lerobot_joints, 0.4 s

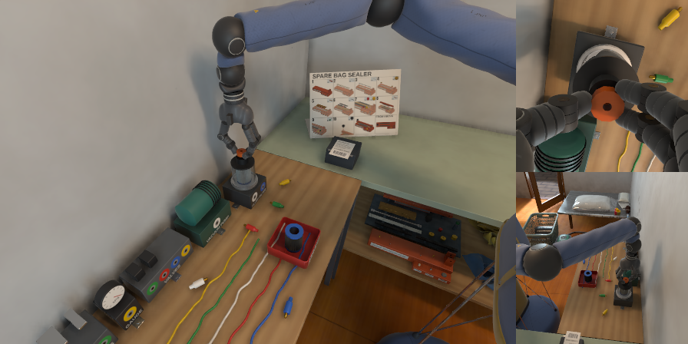R joints 106 15 -106 75 -83 18 -45, 890 -26 206, -1 0 -100, -97 -24 1, 21, tips 0 -20 174, 15 22 177, -15 24 177. Torso joints 680. Camera 399 527 725, 46 -61 -64, -82 -57 -5
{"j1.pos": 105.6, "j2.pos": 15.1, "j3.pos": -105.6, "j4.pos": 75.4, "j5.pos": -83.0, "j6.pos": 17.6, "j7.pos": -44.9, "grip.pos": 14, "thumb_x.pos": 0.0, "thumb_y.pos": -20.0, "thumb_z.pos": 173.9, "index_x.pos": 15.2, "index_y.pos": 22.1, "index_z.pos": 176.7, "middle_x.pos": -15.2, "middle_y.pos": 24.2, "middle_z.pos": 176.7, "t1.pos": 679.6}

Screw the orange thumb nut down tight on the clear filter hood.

{"j1.pos": 104.8, "j2.pos": 16.1, "j3.pos": -104.3, "j4.pos": 75.9, "j5.pos": -83.6, "j6.pos": 16.0, "j7.pos": -0.3, "grip.pos": 4, "thumb_x.pos": 0.0, "thumb_y.pos": -7.8, "thumb_z.pos": 170.0, "index_x.pos": 15.2, "index_y.pos": 11.0, "index_z.pos": 173.1, "middle_x.pos": -15.2, "middle_y.pos": 9.5, "middle_z.pos": 173.5, "t1.pos": 679.8}
